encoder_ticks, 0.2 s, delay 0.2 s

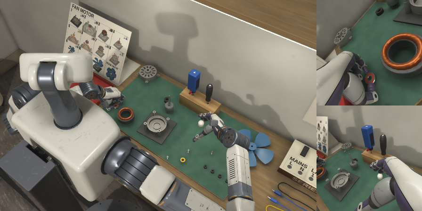R joints 16 65 -29 112 101 -44 11, 457 -201 983, -24 66 -71, 94 34 0, 96, tips 15 -12 123, 21 106 124, 4 106 125, -13 107 122, -28 104 102. L joints -11 36 -13 119 24 -59 13, 424 249 812, 0 0 -100, -97 26 0, 14, tips 17 -26 107, 17 -66 108, 6 -44 65, -10 -42 58, -21 -41 52. Torso joints 767. Base. Camera -198 -523 2085, 47 38 -80, 60 -80 -2
2228,2791,1718,3323,3200,1546,2176,96,15,-12,123,21,106,124,4,106,125,-13,107,122,-28,104,102,1921,2463,1902,3398,2321,1373,2199,14,17,-26,107,17,-66,108,6,-44,65,-10,-42,58,-21,-41,52,767,0,0,2048

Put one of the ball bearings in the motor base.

2228,2791,1718,3324,3200,1547,2176,96,15,-12,123,21,106,124,4,106,125,-13,107,122,-28,104,102,1924,2470,1909,3419,2327,1350,2206,0,17,-33,104,19,-57,105,6,-45,64,-11,-43,56,-21,-42,51,767,0,0,2048
